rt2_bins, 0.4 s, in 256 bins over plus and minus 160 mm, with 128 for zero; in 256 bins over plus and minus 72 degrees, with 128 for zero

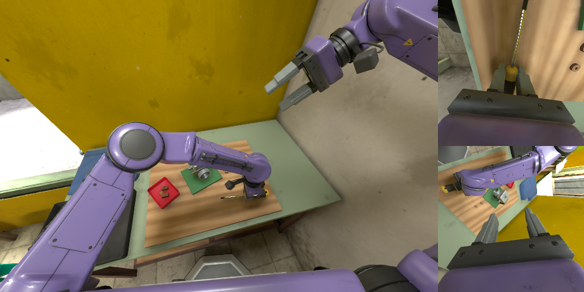R 451 -173 457, 1 69 -72, 0 72 69, 58. L 384 -143 48, 0 0 -100, 100 2 0, 27. Base. Camera 129 -5 642, 67 -4 -74, -7 -100 0

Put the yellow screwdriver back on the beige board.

0 128 128 128 128 128 128 99 128 128 114 128 128 128 255 128 128 128
